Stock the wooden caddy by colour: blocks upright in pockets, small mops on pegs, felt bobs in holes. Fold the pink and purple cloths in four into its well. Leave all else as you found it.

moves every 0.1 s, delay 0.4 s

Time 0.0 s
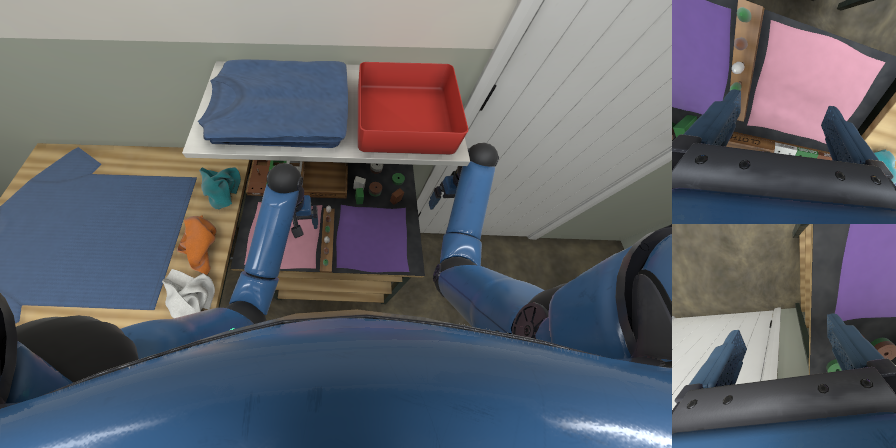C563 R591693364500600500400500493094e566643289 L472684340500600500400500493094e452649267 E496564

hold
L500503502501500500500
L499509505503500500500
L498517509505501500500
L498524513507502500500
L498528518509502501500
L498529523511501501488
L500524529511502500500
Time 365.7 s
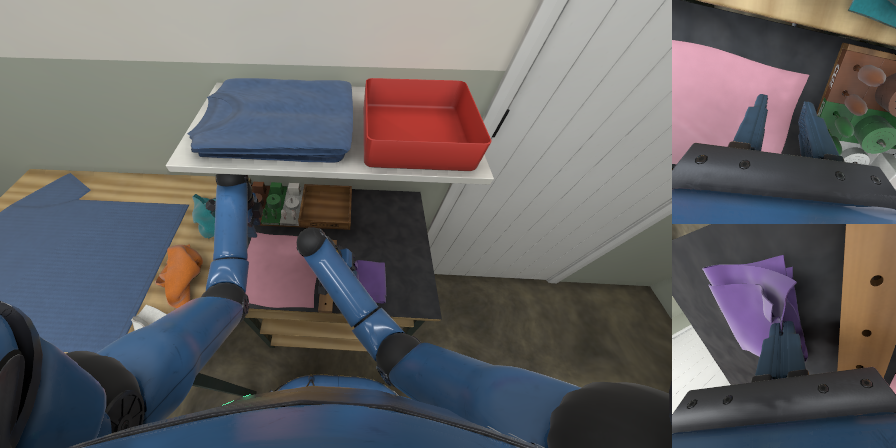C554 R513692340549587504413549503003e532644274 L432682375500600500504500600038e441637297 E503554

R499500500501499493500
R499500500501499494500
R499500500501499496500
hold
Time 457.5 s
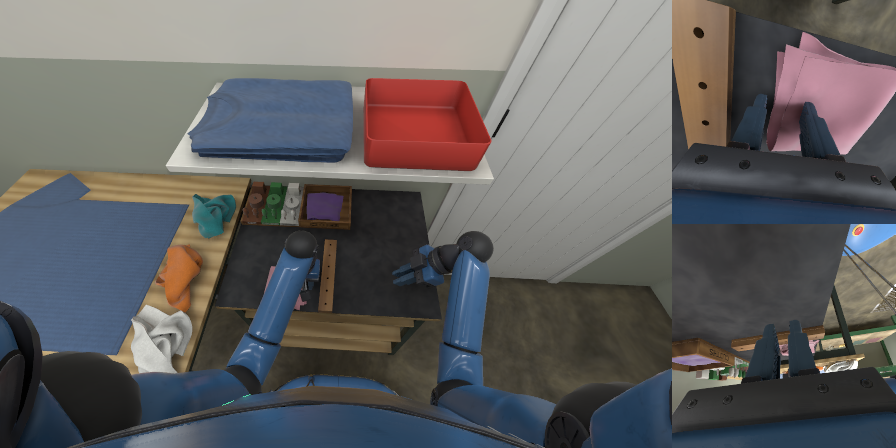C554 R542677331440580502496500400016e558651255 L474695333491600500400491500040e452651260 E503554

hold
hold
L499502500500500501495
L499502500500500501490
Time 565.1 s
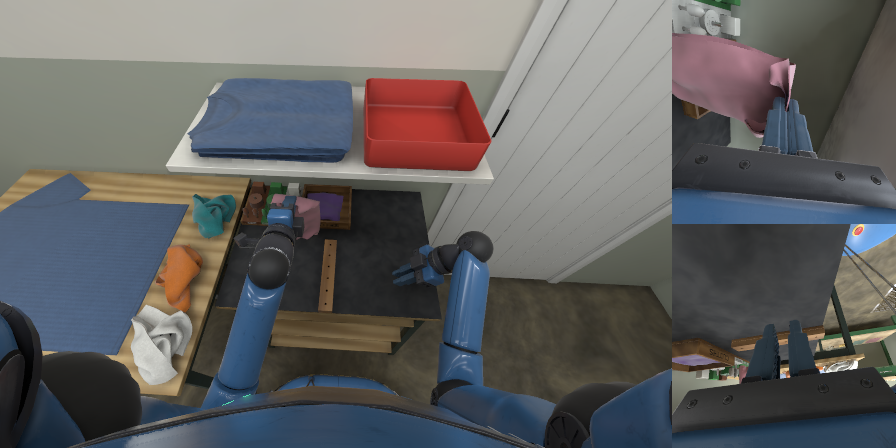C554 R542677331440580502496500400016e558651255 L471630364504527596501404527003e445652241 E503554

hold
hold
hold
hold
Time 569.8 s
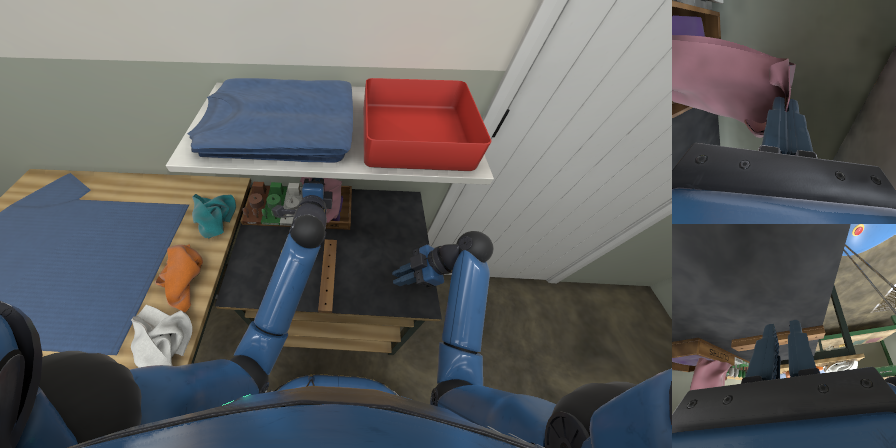C554 R542677331440580502496500400016e558651255 L486636390503527596501404527003e455650265 E503554

L500505509497500500500
L500505509497500500500
L500506509497501500500
L501506508498501500500
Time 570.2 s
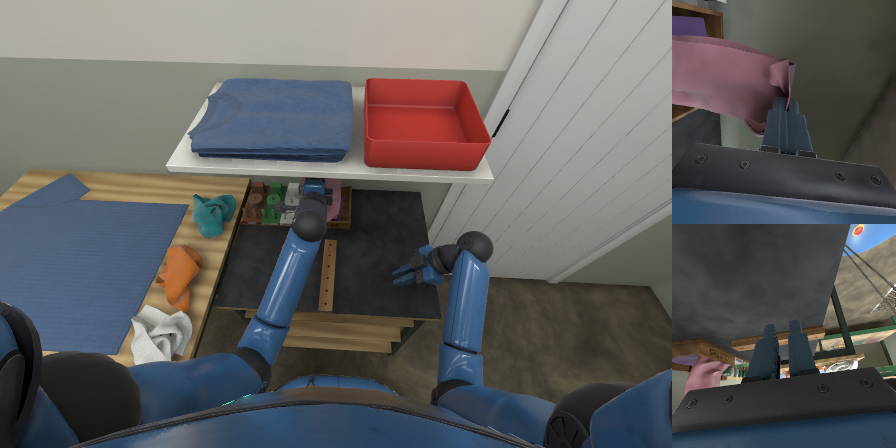C554 R542677331440580502496500400016e558651255 L486638393503530595501405530003e456649268 E503554

L501507508498500500500
L500506509498500500500
L500506509497500500500
L500506508497500500500
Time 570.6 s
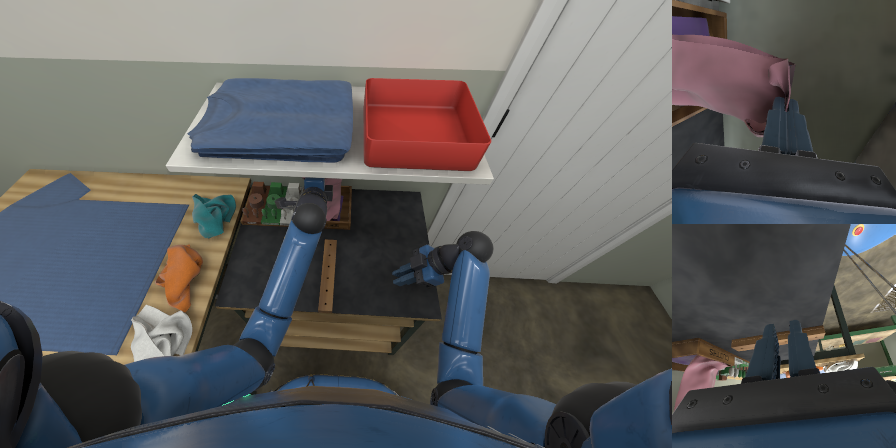C554 R542677331440580502496500400016e558651255 L486641398504534594501406534003e457648272 E503554

L500507508498500500500
L501506508498500500500
L501507508497500500500
L501507508497500500500
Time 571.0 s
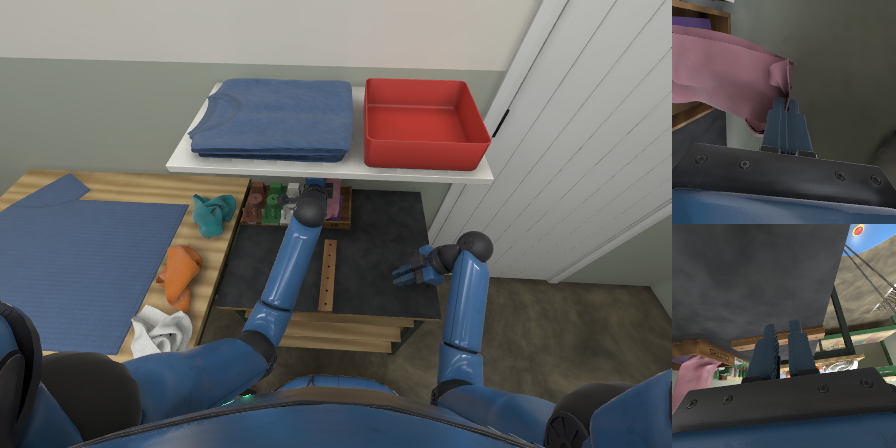C554 R542677331440580502496500400016e558651255 L487644402504537593501407537003e458647275 E503554

L500505508498500500500
L500505507498500501500
L500504505
L500503503499500500500
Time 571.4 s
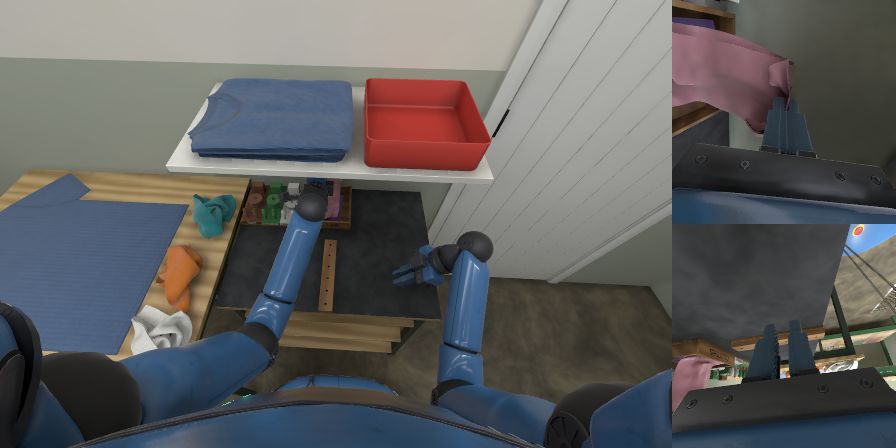C554 R542677331440580502496500400016e558651255 L487647405504541591501409541003e459646279 E503554

hold
L500500500
hold
hold
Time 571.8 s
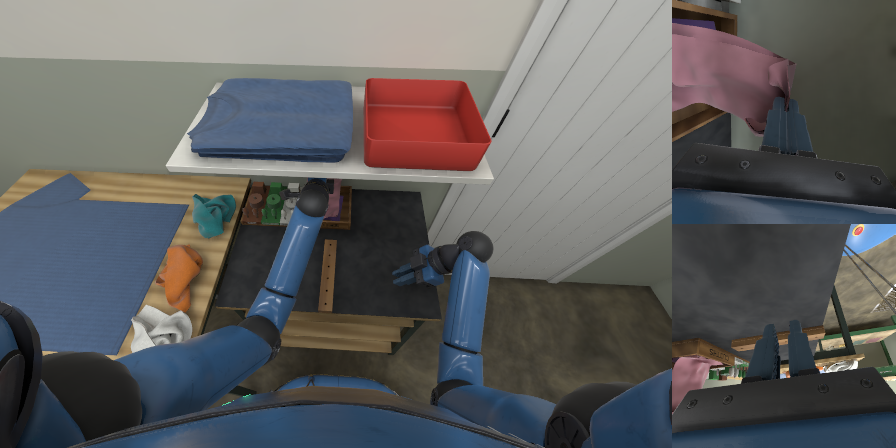C554 R542677331440580502496500400016e558651255 L487649408504543590502410543003e459645282 E503554

L500501501499500500500
L500503503
L500504505498500500500
L500504506497500500500
L500505507497500500500
L500507507497500500500
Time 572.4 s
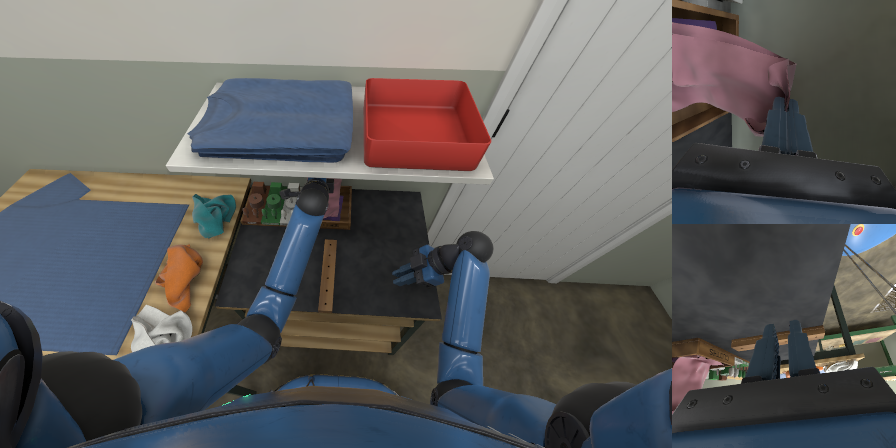C554 R542677331440580502496500400016e558651255 L487650409504544590502410544003e459644283 E503554

L500507507497500500500
L500506507497500500500
L501507507496500500500
L501507508496500500500
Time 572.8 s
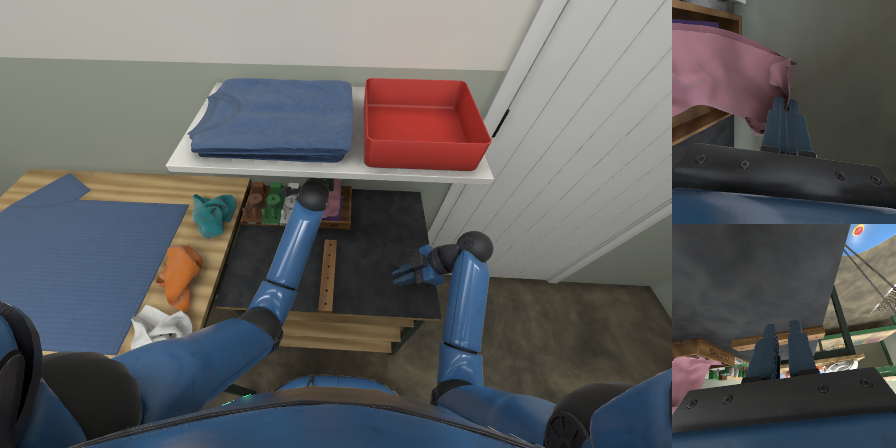C554 R542677331440580502496500400016e558651255 L487653412504548588502412548003e460642286 E503554

L500506508497500500500
L500507507497500501500
L500507507496500501500
L500507507496500500500
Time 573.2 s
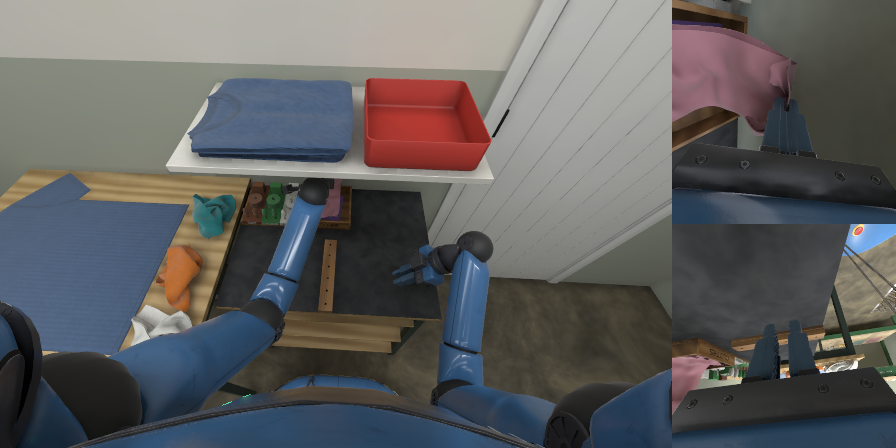C554 R542677331440580502496500400016e558651255 L487656415504552585502415552003e461641289 E503554

L500507507497500500500
L500508506497500500500
L500507507496500500500
L500507507496500500500
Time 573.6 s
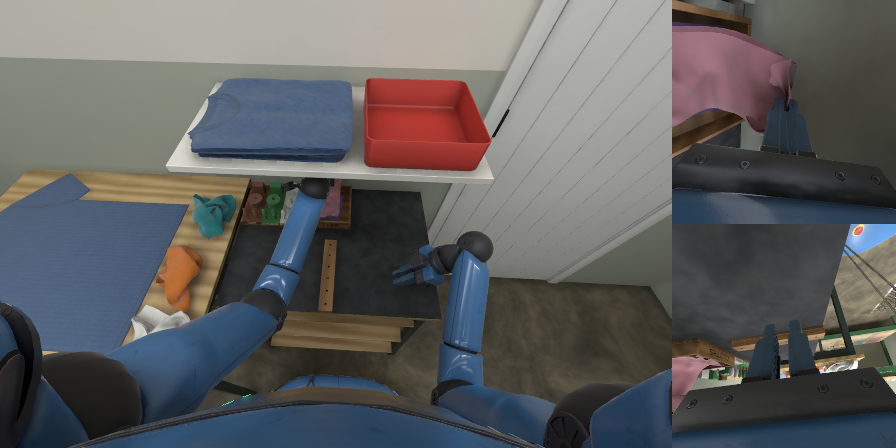C554 R542677331440580502496500400016e558651255 L487659418503556583502417556003e462638294 E503554

L500507506497500500500
L500506505497500500500
L500504504
L500502503499500500500
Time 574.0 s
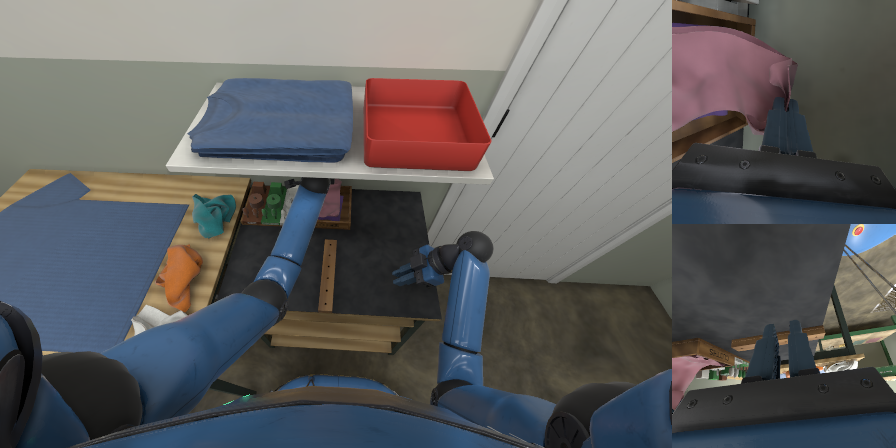C554 R542677331440580502496500400016e558651255 L487662422503561579502420561003e462635298 E503554

hold
L500500500
hold
hold
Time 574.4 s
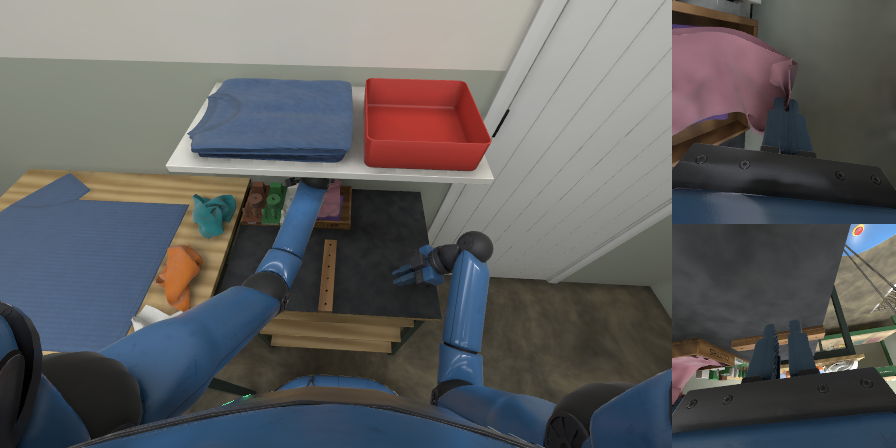C554 R542677331440580502496500400016e558651255 L487665424503563577502423563003e463633301 E503554

hold
L500500498499500500500
L501501496498500500500
L501501493497500500500
L501502491497500500500
L501503490497500501500
L501503489496500501500
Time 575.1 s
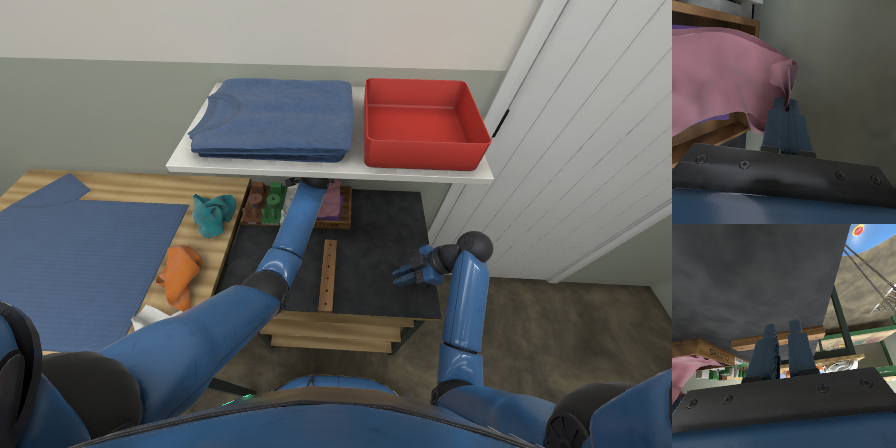C554 R542677331440580502496500400016e558651255 L487665423503564577502423564003e463632302 E503554

L501503489496500500500
L501504489496500500500
L501505489495500500500
L502506489495500500500
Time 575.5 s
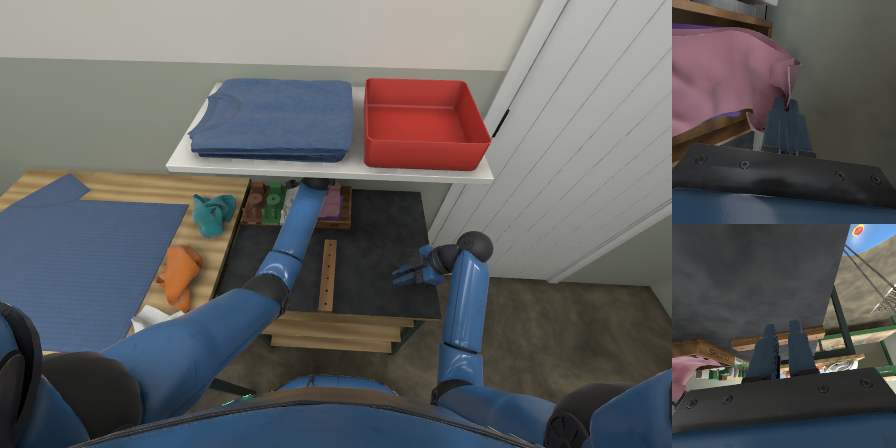C554 R542677331440580502496500400016e558651255 L488666420503568574503426567003e463634300 E503554

L502506490496500500500
L501506490496500500500
L501505491496500501500
L502505492496500501500
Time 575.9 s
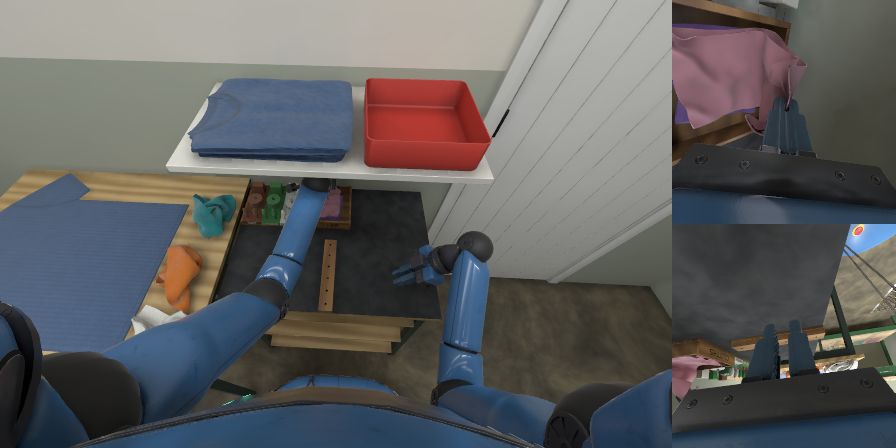C554 R542677331440580502496500400016e558651255 L488668415503572569503431572003e463635298 E503554

L501504494497500500500
L501503495498500500500
hold
hold
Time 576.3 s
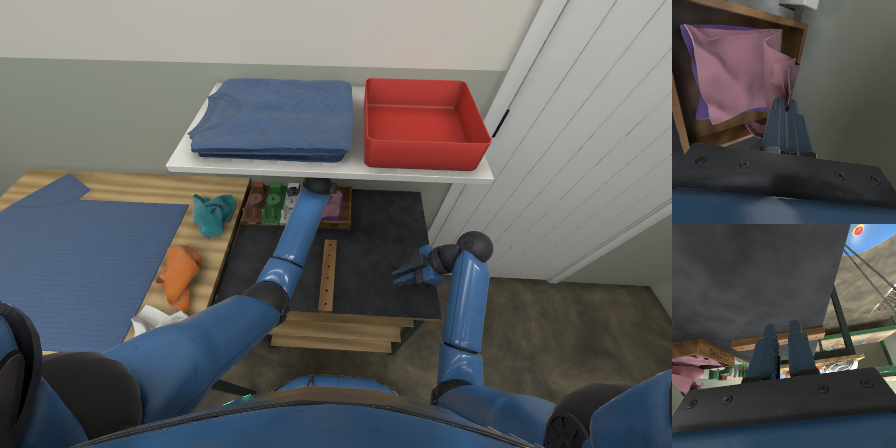C554 R542677331440580502496500400016e558651255 L489671410502577564503436577003e463636297 E503554

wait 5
L500500498499500500500
L500501497
L501502495498500500500
L502502493498500500500
